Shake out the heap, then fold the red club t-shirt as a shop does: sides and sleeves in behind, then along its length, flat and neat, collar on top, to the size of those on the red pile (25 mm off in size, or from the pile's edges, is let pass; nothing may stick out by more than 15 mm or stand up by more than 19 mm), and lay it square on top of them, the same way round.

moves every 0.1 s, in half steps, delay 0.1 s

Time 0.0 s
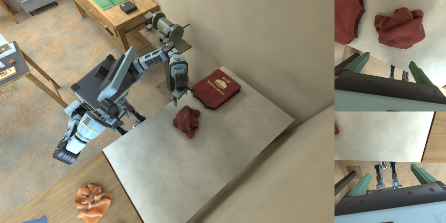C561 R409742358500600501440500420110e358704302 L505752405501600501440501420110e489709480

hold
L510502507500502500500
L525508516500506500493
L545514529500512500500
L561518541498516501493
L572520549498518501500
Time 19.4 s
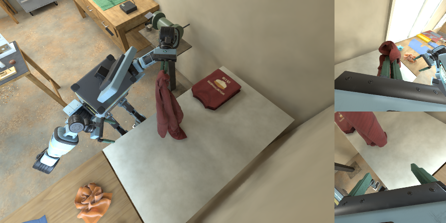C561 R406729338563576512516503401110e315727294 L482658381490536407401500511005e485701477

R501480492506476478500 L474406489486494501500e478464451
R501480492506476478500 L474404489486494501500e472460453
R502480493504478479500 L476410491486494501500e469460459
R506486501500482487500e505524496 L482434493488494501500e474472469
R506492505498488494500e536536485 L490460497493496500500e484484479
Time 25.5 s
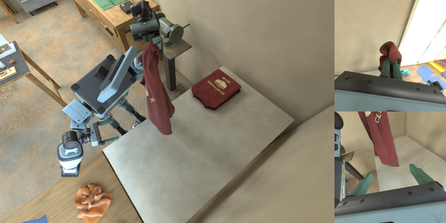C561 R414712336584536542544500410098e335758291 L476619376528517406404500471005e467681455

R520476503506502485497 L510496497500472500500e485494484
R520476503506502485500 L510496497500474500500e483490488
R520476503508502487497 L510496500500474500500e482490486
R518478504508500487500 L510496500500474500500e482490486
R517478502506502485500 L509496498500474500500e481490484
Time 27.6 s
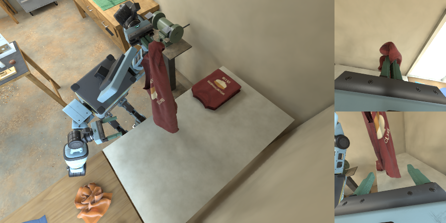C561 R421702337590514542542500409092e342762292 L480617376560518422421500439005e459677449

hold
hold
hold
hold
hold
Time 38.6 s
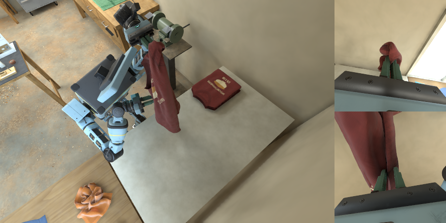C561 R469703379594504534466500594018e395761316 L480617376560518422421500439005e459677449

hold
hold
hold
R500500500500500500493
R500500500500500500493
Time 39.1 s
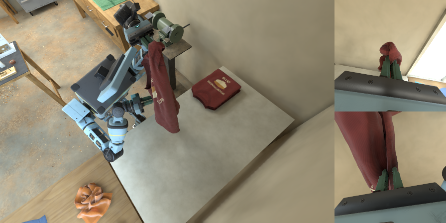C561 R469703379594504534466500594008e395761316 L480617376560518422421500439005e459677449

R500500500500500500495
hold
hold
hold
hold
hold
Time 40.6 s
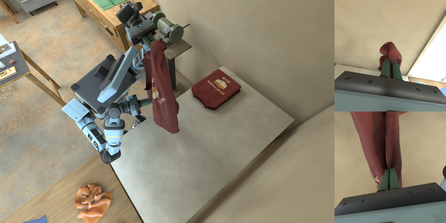C561 R465698370596505528471511595003e391754310 L484618379560518422421500439005e462679451

R473456445476512498500 L520508523
R476454445475512496500 L520510523
R476450445475512496500 L518512521499498498500
R474446449473514498500 L518516521
R476444455472514496500 L517518520
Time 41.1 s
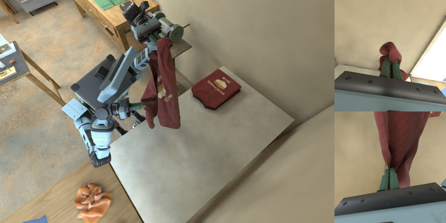C561 R457683354599509514484537591003e383740303 L489622385561517422421500438005e469683455

R478442461470514497500 L513516518500502500500
R480440467470514500500 L512518516
R481440469468516501500 L511520514500506500500
R482440473470516503500 L508522514500508500500
R484438475470516503500 L507524512500508500500
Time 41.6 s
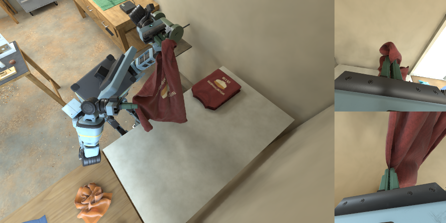C561 R452666346599512498495562578003e377722303 L492628389557517420418500442005e475689459

R483436478470516503500 L507528512500508500500
R483434478470516503500 L506530511500508500500
R484434479470514503500 L506532511500508500500
R485436484470514503500 L503534510501508502500
R488436487470516503500 L502536509501508502500
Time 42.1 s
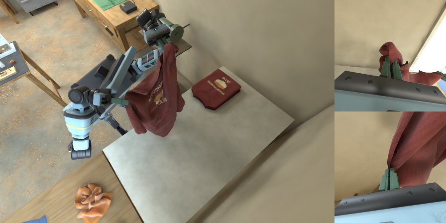C561 R448649341597512480501582557003e373705308 L493636392550517415414500449005e482697463

R490436490470516503500 L499540506500510500500
R492436493470516503500 L497542502500510500500e524540519
R496434498469514506500 L490550497500516500500e524544519
R498432504469512509500 L483560490500522500500
R500436510472510509500 L478566484500524500500
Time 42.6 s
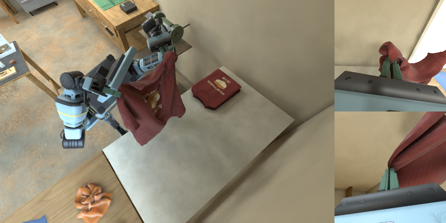C561 R447633340594511466501594534003e371689318 L491649392540517410408500460005e489709467

R501442512475508506500 L474568479502524499500
R502448513476508505500e509466548 L469568476502522499500
R505452516476508505500e517472550 L468566474500520500500
R507456520478506504500e515474549 L469564476501518502500
R507458520481506504500e513476550 L471562475501516502500
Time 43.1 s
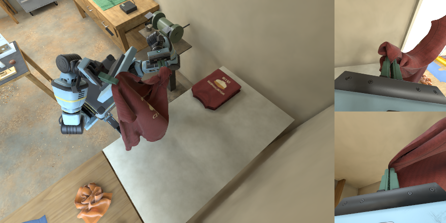C561 R448619344590508458496599512003e373679332 L483667386522517404402500478005e494725467

R506466515484506505500e518484544 L473550478500514500500
R504476512488504501500e520494533 L481536484500510500500
R502488506494502499500e515500516 L491518492500506500500
R501496502497500500500
hold
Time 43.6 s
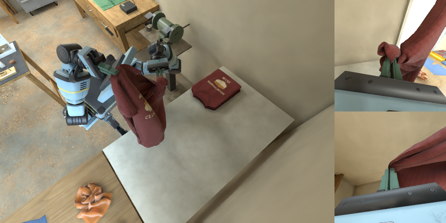C561 R449614347589507454494600503003e377677340 L479675382514517402401500486005e495732466

hold
hold
hold
hold
L498500501
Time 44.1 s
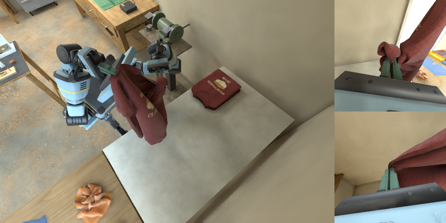C561 R449614347589507455494600503003e377677340 L479675382514517402401500486005e495732466

hold
hold
L500500500500500500540
L500500500500500500540
L500500500500502500540
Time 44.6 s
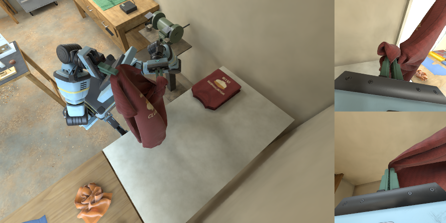C561 R449614347589507455494600503003e377677340 L479675382514517402401500485021e495732466

L500500500500502500529
hold
hold
L500502503
L500502520500502500500
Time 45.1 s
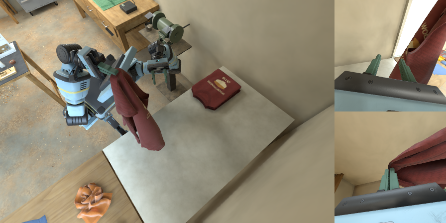C561 R449614347589507455494600503003e377677340 L479675382513517402401500486050e496732466

L500504540499506498506
L497510562497510500500
L494518575497514500504
L483534568497518500500
R500500500 L471552552496522501500
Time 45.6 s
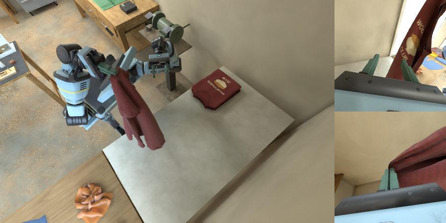C561 R449614347589507455494600503003e377677340 L477679398503514401400500497060e496741478

L467568533496520501500
L470576517497518500500
L476582508497516500500
L482580506498514501500
L487564502500510500500
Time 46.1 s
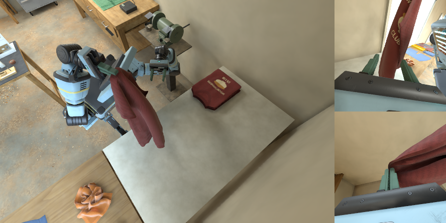C561 R449614347589507455494600503003e377677339 L470700404487511401401500513060e493763486

L492546499500508500500
L496524498
hold
hold
hold
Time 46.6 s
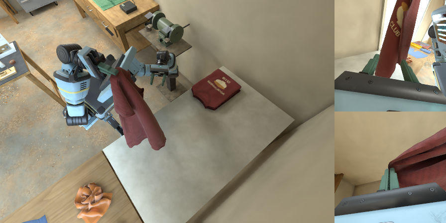C561 R449614347589507455494600503003e377677340 L469706404484511402401500516060e491770488

hold
hold
hold
hold
hold
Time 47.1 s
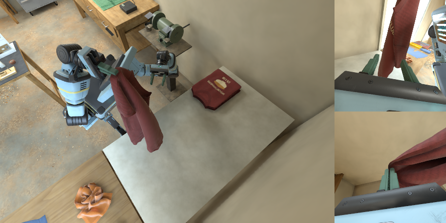C561 R449614347589507455494600503003e377677339 L469706404484511402401500516060e491769488

hold
hold
hold
hold
hold
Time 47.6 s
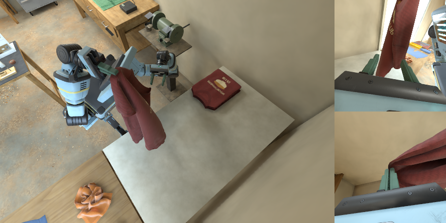C561 R449614347589507455494600503003e377677339 L469706404484511402401500516060e491769488

hold
hold
hold
hold
hold
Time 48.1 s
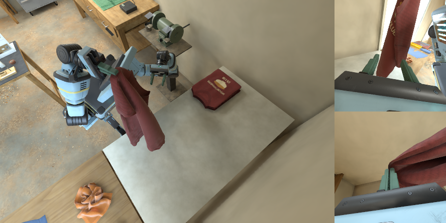C561 R449614347589507455494600503003e377677339 L469706404484511402401500516060e491769488

hold
hold
hold
hold
hold
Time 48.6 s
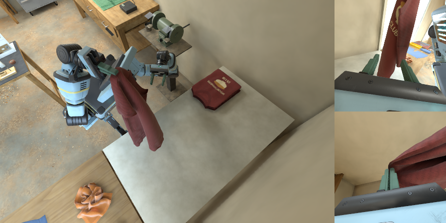C561 R449614347589507455494600503003e377677339 L469706404484511402401500516060e491769488

hold
hold
hold
hold
hold
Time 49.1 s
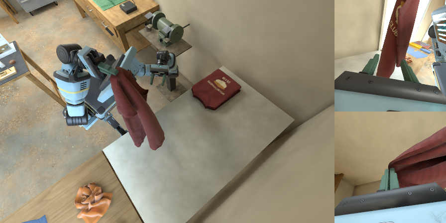C561 R449614347589507455494600503003e377677339 L469706404484511402401500516060e491769488

hold
hold
hold
hold
hold
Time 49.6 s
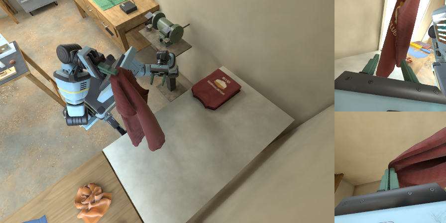C561 R449614347589507455494600503003e377677339 L469706404484511402401500516060e491769488

hold
hold
hold
hold
hold
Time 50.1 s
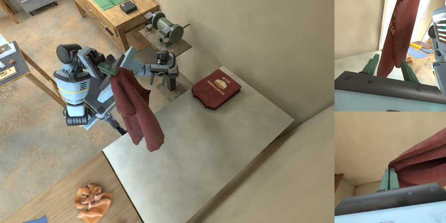C561 R449614347589507455494600503003e377677339 L469706404484511402401500516060e491769488

hold
hold
hold
hold
hold
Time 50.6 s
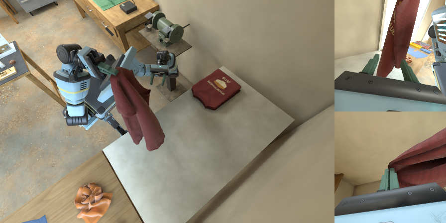C561 R449614347589507455494600503003e377677340 L469706404484511402401500516060e491769488

hold
hold
hold
hold
hold
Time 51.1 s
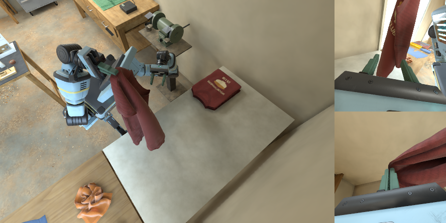C561 R449614347589507455494600503003e377677339 L469706404484511402401500516060e491769488

hold
hold
hold
hold
hold
